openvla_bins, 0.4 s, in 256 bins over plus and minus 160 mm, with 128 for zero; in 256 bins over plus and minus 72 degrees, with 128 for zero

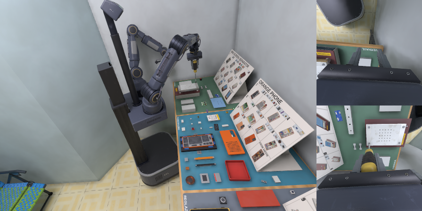R 300 -313 1274, 19 80 57, -98 17 8, 29. L 95 -299 1507, 19 80 57, 4 -59 81, 44. Base. Camera 766, -19 -80 -57

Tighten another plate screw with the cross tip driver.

128 128 128 144 198 178 0 128 128 128 128 128 128 103 128 128 128
